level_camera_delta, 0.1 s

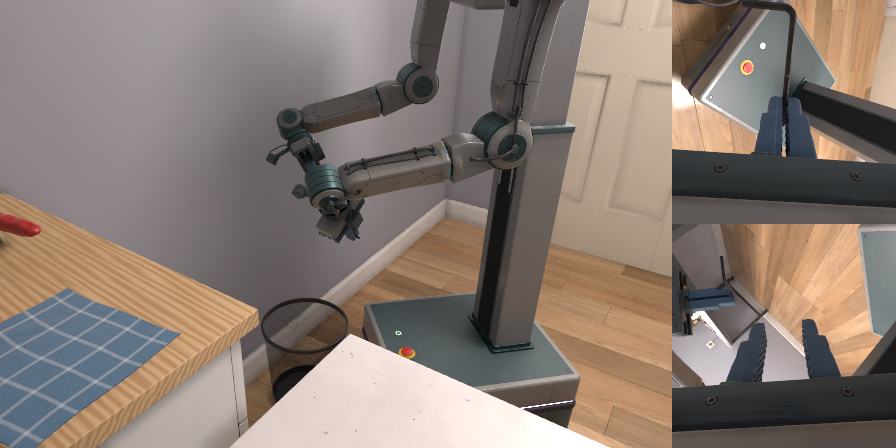R -35 568 1300, 40 56 -73, 20 72 66, 30. L 39 594 1100, 28 79 55, 52 -61 60, 3. Camera 1312, 0 46 89, 100 -1 0

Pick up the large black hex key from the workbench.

R512521479493504487500 L493535561519538525497
